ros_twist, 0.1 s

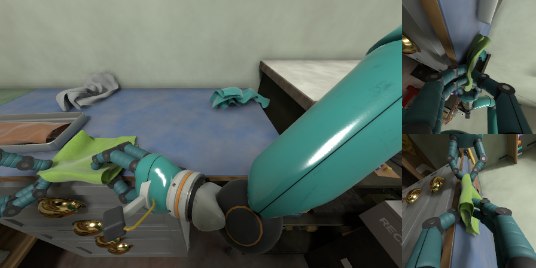R 347 164 846, 37 91 -16, 39 0 92, 7, tips 0 -14 146, 12 10 147, -12 11 147. L 336 269 848, 64 -71 -28, 40 -1 92, 4, tips 0 12 145, 12 -9 146, -12 -10 146. Base. Head 0 40. Camera 193 0 1054, 77 0 -64, 0 -100 0

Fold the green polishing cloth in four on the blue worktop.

right_twist: {linear: {x: -0.011, y: 0.000, z: 0.001}, angular: {x: 0.00, y: 0.00, z: 0.00}}
right_gripper: {position: 0.033}
right_thumb: {thumb_x: 0.000, thumb_y: -0.011, thumb_z: 0.001}
right_index: {index_x: 0.000, index_y: 0.000, index_z: 0.000}
right_middle: {middle_x: 0.000, middle_y: 0.010, middle_z: 0.006}
left_twist: {linear: {x: -0.016, y: 0.000, z: 0.005}, angular: {x: 0.00, y: 0.00, z: 0.00}}
left_gripper: {position: 0.034}
left_thumb: {thumb_x: 0.000, thumb_y: 0.018, thumb_z: -0.002}
left_index: {index_x: 0.000, index_y: -0.013, index_z: -0.001}
left_middle: {middle_x: 0.000, middle_y: -0.021, middle_z: 0.000}
cmd_vel: {linear: {x: 0.000, y: 0.000}, angular: {z: 0.00}}
head: {pan: 0.00, tilt: 0.00}
